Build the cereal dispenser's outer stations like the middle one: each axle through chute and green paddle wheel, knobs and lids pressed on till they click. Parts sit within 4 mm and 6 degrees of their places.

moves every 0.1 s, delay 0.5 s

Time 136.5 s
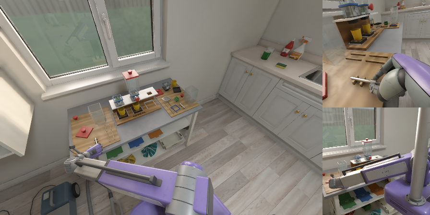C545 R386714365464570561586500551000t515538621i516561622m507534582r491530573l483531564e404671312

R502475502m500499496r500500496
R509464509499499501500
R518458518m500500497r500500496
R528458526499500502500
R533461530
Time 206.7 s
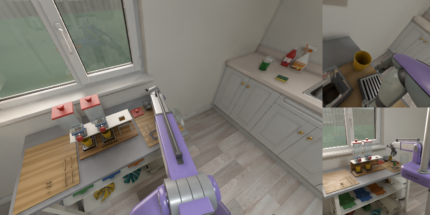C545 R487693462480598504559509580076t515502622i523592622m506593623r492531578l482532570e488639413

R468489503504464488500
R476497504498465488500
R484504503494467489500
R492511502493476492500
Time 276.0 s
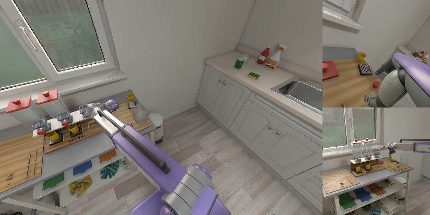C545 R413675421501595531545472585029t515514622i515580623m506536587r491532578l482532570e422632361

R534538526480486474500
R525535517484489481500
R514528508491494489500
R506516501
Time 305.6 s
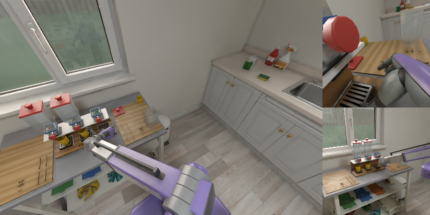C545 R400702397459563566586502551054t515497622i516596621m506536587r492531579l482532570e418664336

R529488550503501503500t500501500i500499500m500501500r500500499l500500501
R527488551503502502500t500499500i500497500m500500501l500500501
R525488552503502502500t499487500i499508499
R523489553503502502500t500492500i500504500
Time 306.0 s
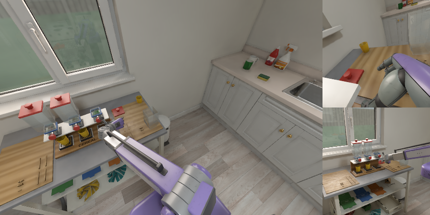C545 R414697415456560567586506551050t515501622i515596621m506536587r492531579l482532570e431661350

R523491554503503501500
R522492555503503500500i500502500
R521493556503503500500
R519495555503503499500
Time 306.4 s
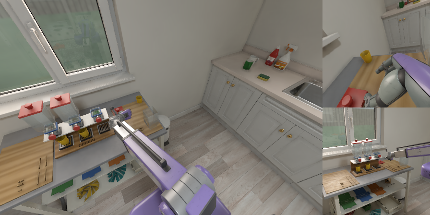C545 R426692437455555570586508550038t515509622i516588622m506536587r492531578l482532570e442658370

R519499555502504498500
R520505553501507496500
R521511547499508494500
R515517530498507495500
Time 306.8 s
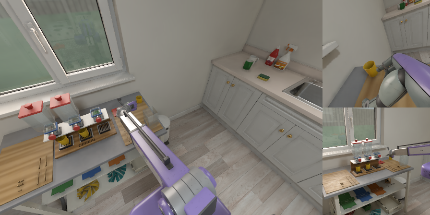C545 R433689455456553572587507548046t515503622i516592622m506536587r492532578l482532570e446657384

R510520514499505496500
R504514503
R502505500500501499500
hold
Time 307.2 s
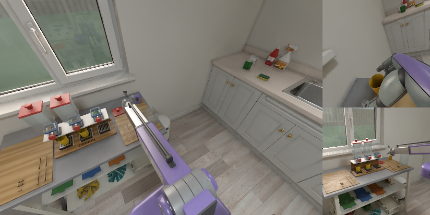C545 R441689477461552576590504543046t515503622i515592622m506536587r492532578l482532570e448659404

R500499499
hold
hold
R501508498500501501500
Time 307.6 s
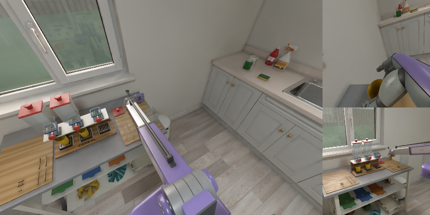C545 R446696485470555577593499537046t515503622i515592622m506536587r492532578l482532570e447665412

R502517497
R502521498
R502518499
R501510499
hold
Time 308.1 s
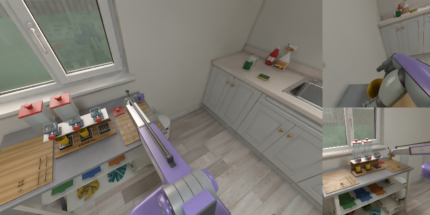C545 R446697485470556577593500536046t515503622i515592622m506536587r492532578l482532570e447666413

hold
hold
Rt500502500i500498500
Rt500505500i500495501
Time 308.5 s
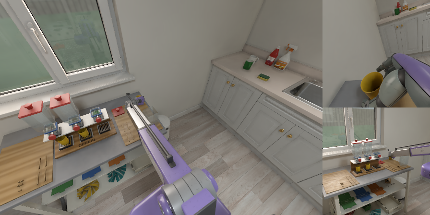C545 R446704484470556578593500536046t515503622i515592622m506536587r492532578l482532570e447671412

Rt500505500i500497501
hold
Rt500502500i500497501
Ri500495501
Rt500501500
Rt500502500i500495500
Ri499496500
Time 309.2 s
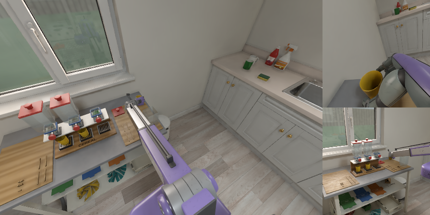C545 R446705484470556578593500536041t515507622i516588622m506536587r492532578l482532570e447672412

Rt500502500i500496500
Rt500503500i500495500
Rt500503500i500495500
Rt500504500i500495500
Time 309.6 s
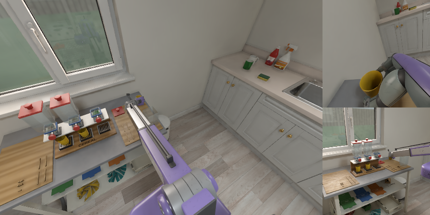C545 R446705484470556578593500536036t515509622i516583623m506536587r492532578l482532570e447672412

Rm500500499
Rt500508499i500493500m500498496r500499496l501500497
Rl502499496
Rt500509499i500491500m500498496r500499496
Rm500498496r500499496l501499496
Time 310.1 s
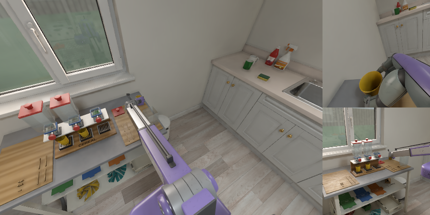C545 R446705484470556578593500536031t515512622i515578623m506536587r492532578l482532570e447672412

Ri501491499m500498496r500499496l501499496
Rm500499496r500499496
Rm500499496r500499496l501500497
hold
R501492500m500499496r500499496l501501498
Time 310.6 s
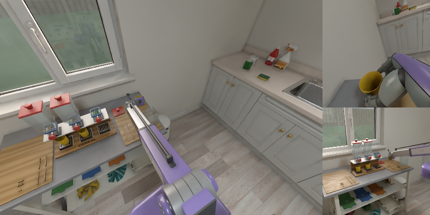C545 R446705484470556578593500536028t515512622i515577623m506534582r492530574l483531566e447672412

R501480499
R496471490500498501500m500500497r500500496l500500499
R486470475501494503500
R479474460503491504500
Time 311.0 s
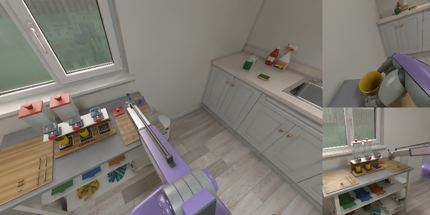C545 R446705484470556578593500536028t515512622i515577623m506532578r492529570l483530562e447672412

R476480451503489504500m500501499r500500497
R476485448502489504500
R476489446501489504500
R477491445501490503500
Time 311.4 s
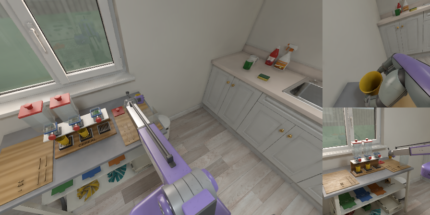C545 R444696480467555577592501539027t515513622i515577623m506532574r492529567l483531559e447664408

R479494444501491502500
R479496444500491502500
R479499443499491501500
R480501444499491500500
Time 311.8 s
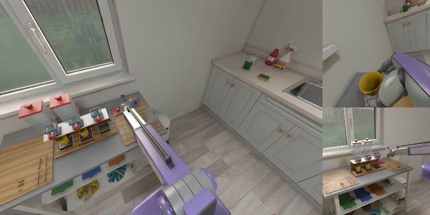C545 R435690464455551573587504550028t515513622i515577623m506533573r492529566l483530559e447660393

R480502444499492500500
R480503444499492500500
R479505444498492499500
R478507443498493498500
